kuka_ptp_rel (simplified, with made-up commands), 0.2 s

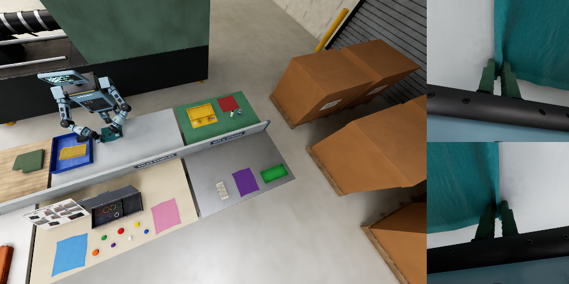R joints 71 17 -80 72 -118 81 -38, 498 -85 15, 0 1 -100, 100 4 0, 12. L joints 79 26 -96 80 -107 72 -30, 486 142 15, 0 0 -100, -100 -5 0, 12. Torso joints 503. Base. Camera 1795 912 1829, -40 20 -90, 36 93 6

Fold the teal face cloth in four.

R: PTP_REL {A1 0.04, A2 -0.02, A3 -0.05, A4 0.04, A5 -0.01, A6 0.14, A7 0.08}
L: PTP_REL {A1 0.00, A2 0.11, A3 0.01, A4 0.17, A5 -0.10, A6 -0.09, A7 0.10}
L: GRIP(11.5)
